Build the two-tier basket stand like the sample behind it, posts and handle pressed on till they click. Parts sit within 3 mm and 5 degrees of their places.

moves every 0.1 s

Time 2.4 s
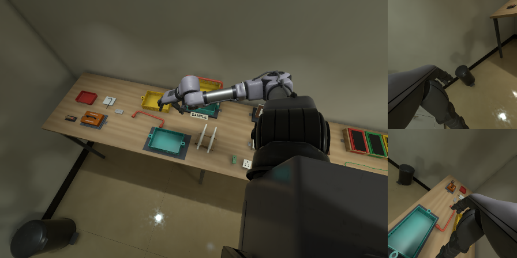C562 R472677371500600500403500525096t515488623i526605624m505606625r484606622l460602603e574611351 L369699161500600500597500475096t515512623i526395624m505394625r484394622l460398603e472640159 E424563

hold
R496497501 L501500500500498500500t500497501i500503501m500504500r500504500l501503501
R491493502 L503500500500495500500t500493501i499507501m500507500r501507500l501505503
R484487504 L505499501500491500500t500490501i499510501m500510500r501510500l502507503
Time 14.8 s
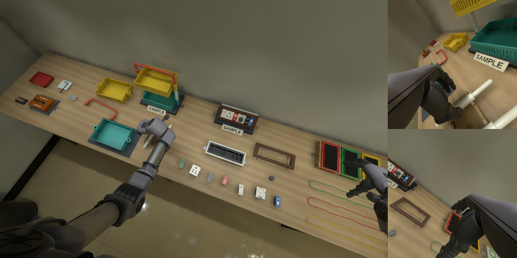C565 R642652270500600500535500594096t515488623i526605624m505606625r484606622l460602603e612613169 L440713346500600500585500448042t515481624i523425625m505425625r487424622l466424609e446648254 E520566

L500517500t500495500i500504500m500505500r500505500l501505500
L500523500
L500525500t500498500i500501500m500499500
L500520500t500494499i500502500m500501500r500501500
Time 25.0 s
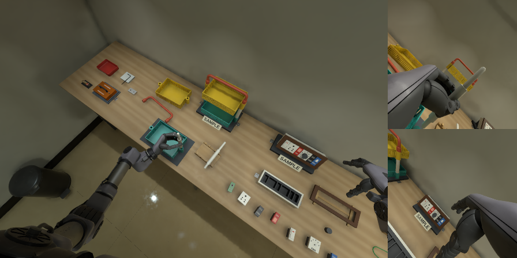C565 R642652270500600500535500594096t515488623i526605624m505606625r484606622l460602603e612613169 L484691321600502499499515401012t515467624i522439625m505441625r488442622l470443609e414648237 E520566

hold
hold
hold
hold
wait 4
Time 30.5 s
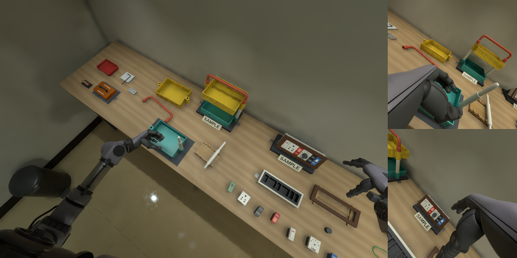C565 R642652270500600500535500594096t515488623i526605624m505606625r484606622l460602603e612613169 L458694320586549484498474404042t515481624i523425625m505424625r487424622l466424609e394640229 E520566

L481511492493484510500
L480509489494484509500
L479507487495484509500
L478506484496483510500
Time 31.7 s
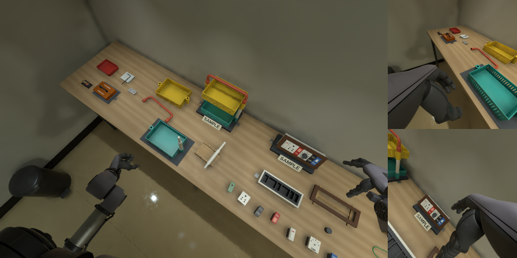C565 R643652270500600500535500594096t515488623i526605624m505606625r484606622l460602603e612613169 L428696297552583521567475431042t515481624i523425625m505424625r487424622l466424609e396632193 E520566

L481496479498491509500
L486497486499493507500
L491498491499495504500
L496498496
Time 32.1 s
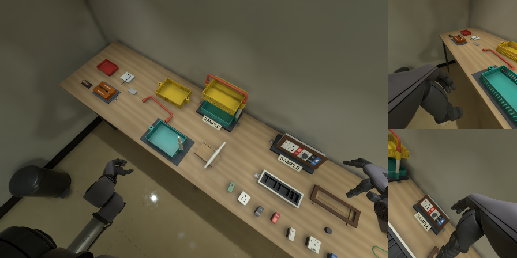C565 R643652270500600500535500594096t515488623i526605624m505606625r484606622l460602603e612613169 L422695290541588525577481439042t515481624i523425625m505424625r487424622l466424609e396629187 E520566

hold
hold
L500501500
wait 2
B499497496
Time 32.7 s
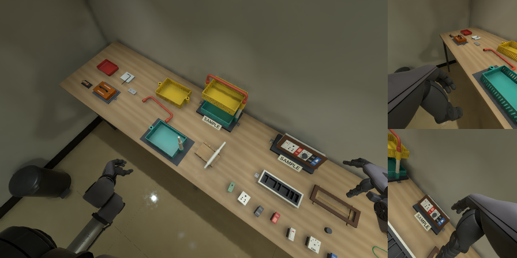C565 R643652270500600500535500594096t515488623i526605624m505606625r484606622l460602603e612613169 L421695290541588525577481439042t515481624i523425625m505424625r487424622l466424609e396629187 E520566

B498490486
B495481472
B492471457
B489462444
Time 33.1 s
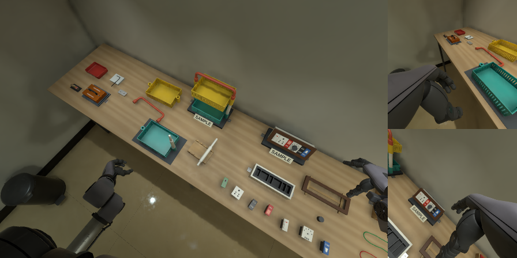C565 R642652271500600500535500594096t515488623i526605624m505606625r484606622l460602603e612613169 L421695290541588525577481439042t515481624i523425625m505424625r487424622l466424609e396629187 E520566

B488456435
B486452428
B485451425
B485451426
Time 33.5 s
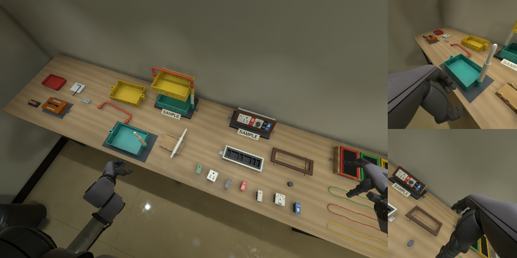C565 R643652270500600500535500594096t515488623i526605624m505606625r484606622l460602603e612613169 L422695290541588524577481439042t515481624i523425625m505424625r487424622l466424609e396629187 E520566

B486452428
B488458437
B489465446
B492473459
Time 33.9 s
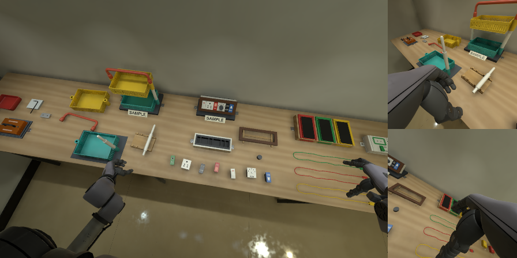C565 R643652270500600501535500594096t515488623i526605624m505606625r484606622l460602603e613613166 L422695290541588524577481439042t515481624i523425625m505424625r487424622l466424609e397629187 E520566

B495482473
B498492487
hold
hold
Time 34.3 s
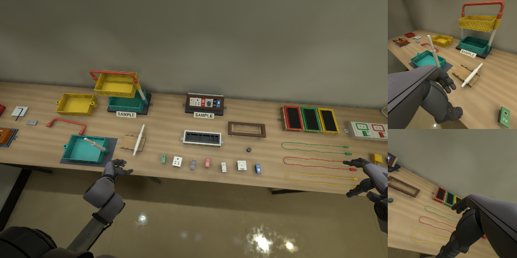C565 R643652270500600500535500594096t515488623i526605624m505606625r484606622l460602603e612613169 L421695290541588525577481439042t515481624i523425625m505424625r487424622l466424609e396629187 E520566

hold
hold
hold
hold
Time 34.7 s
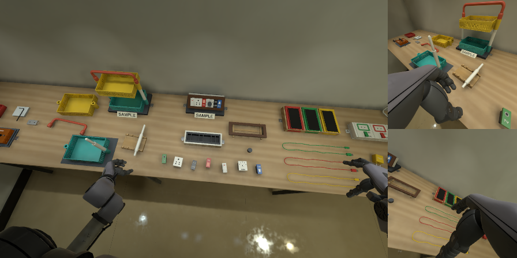C565 R642652270500600500535500594096t515488623i526605624m505606625r484606622l460602603e612613169 L421695290541588525577481439042t515481624i523425625m505424625r487424622l466424609e396629187 E520566

L499502509499498503500
L498504519498497505500
L500504532496495508500
L499505541493492511500
